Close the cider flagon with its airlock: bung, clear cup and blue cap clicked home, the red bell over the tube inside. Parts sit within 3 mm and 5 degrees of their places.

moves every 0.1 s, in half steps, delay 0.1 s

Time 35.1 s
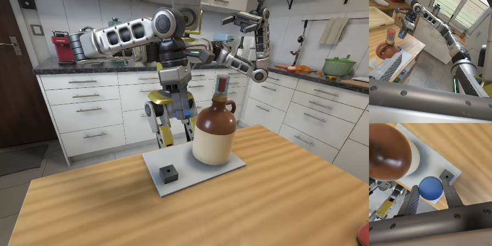C527 R502545356520598495474500403046e428512389 L552487456426527439433476570110e614541496

R515396513500512500500e532454493
R531406531500512500500
R550426546500512500500
R569452559500512500500
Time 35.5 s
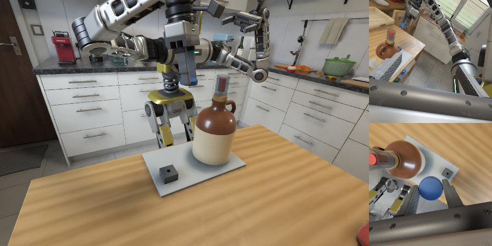C527 R507524361520598493466500406046e434503387 L552487456426527439433476570110e614541496

R573476563500510500500
R562492555500508500500
R544500538
R525504521500502500500
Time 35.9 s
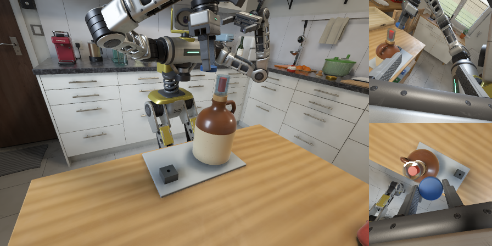C527 R521519373519598491459499409046e445498385 L552487456426527439433476570110e614541496

R510502510
R504502502
hold
hold
hold
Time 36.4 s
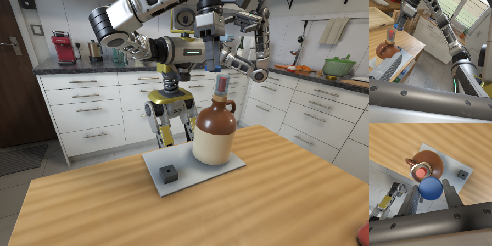C527 R523519375519598491459499409046e448497385 L552487456426527439433476570110e614541496

R508500502500500496500
R516500501498500492500
R526502503495500488500
R532504503493500486500
R530508505493500486500
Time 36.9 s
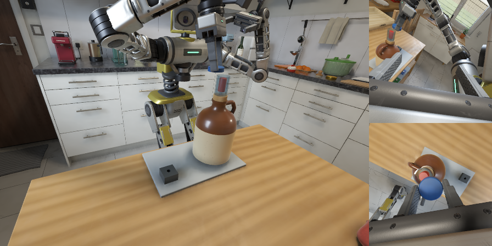C527 R526520375524597489459500409046e448498385 L552487456426527439433476570110e614541496

R522510505495500488500
R512512503
R506512500
R504510498
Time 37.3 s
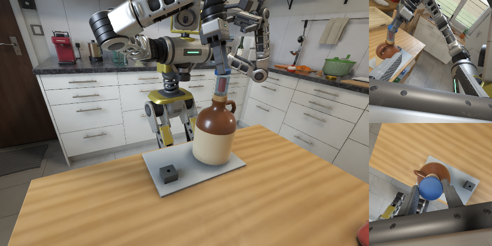C527 R531522376531594486459500409046e448500385 L552487456426527439433476570110e614541496

R506508496500500504500
R506506498505500512500
R504504500507500518500
R500502500507500516500
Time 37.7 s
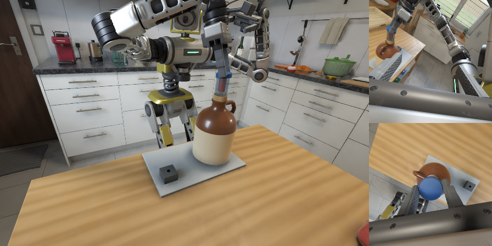C527 R532523375527595487459500409046e451500384 L552487456426527439433476570110e614541496

R498502500504500510500
hold
R500500500500500502500
hold
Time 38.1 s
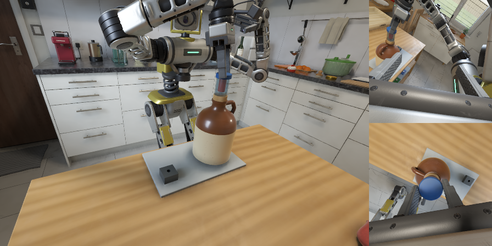C527 R532524375520598491459500409046e455498384 L552487456426527439433476570110e614541496

hold
R498508500
R498516500502500502500
R500524500
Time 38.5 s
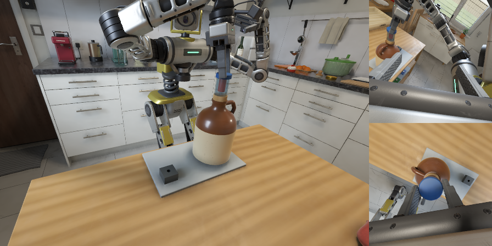C527 R532524375519598491459499409046e455498384 L552487456426527439433476570110e614541496

R500532498502500504500
R500536498e500508498
R500540498e498508498
R500542498504500506500
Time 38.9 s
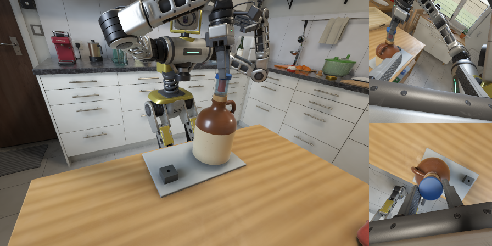C527 R532524375520598490458499409046e455498384 L552487456426527439433476570110e614541496

R500540498
R500528498504500506500
R498516498502500504500
R498506500502500502500
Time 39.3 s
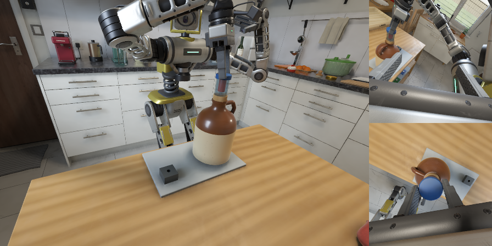C527 R532524375519598491458499409046e455498384 L552487456426527439433476570110e614541496

R498496500
R500496500500500500500
hold
hold
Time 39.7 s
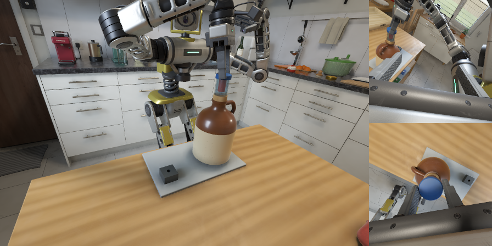C527 R532524375519598491459500409046e455498384 L552487456426527439433476570110e614541496

hold
R500500500
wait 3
R500500500500500500519
hold
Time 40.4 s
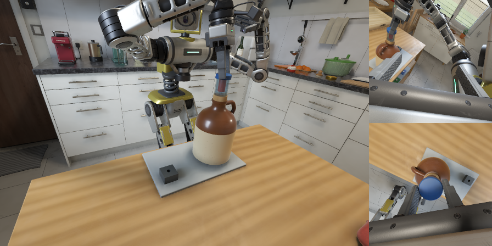C527 R532524375519598491458500409046e454498384 L552487456426527439433476570110e614541496

hold
hold
R500500500
R494482502
R486460507500500498500
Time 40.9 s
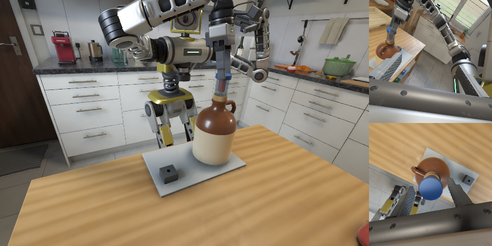C527 R532524375519598491458500409065e454498384 L552487456426527439433476570110e614541496

R463450518498500492500
R435454529493500486500
R425462531491500484500
R433470531493500484500
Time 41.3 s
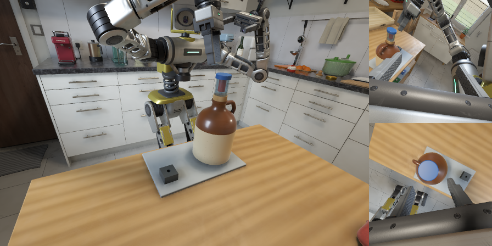C527 R522514380526596488458500409065e447496386 L552487456426527439433476570110e614541496

R455482522496500490500
R474490511498500494500
R490496504
hold
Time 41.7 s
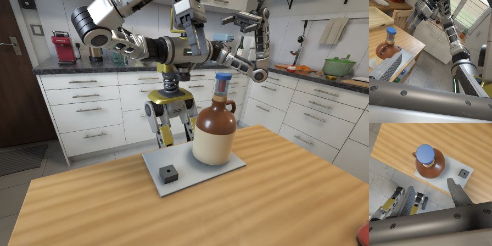C527 R513511384533593484458500409065e435498388 L552487456426527439433476570110e614541496

hold
hold
hold
hold
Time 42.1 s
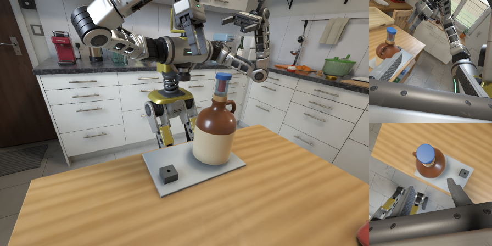C527 R513511384533593485458500409065e434498389 L552487456426527439433476570110e614541496

hold
hold
hold
hold
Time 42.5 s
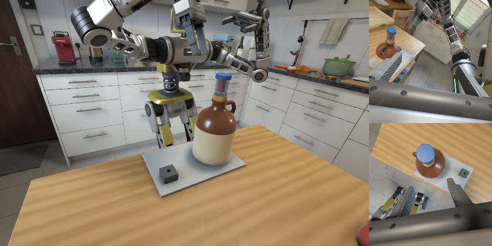C527 R513511384533593485458500409065e434498389 L552487456426527439433476570110e614541496

done
